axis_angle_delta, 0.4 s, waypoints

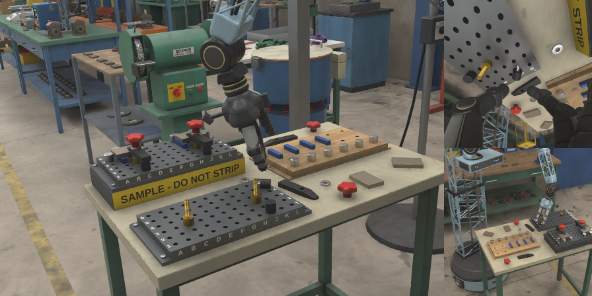R 641 228 109, -21 -19 -96, 56 -83 4, 34, tips 0 -29 176, 30 124 157, 0 28 178, -30 123 159. Camera -29 1169 570, 60 -72 -35, -78 -63 -6

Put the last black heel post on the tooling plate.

position: -0.6 -0.5 -0.3; rotation: 0.53 -0.85 -0.05 26.6; gripper: 3.4; thumb: 0.0 0.0 0.0; index: 0.0 0.0 0.0; middle: 0.0 0.0 0.0; ring: 0.0 0.3 -0.3
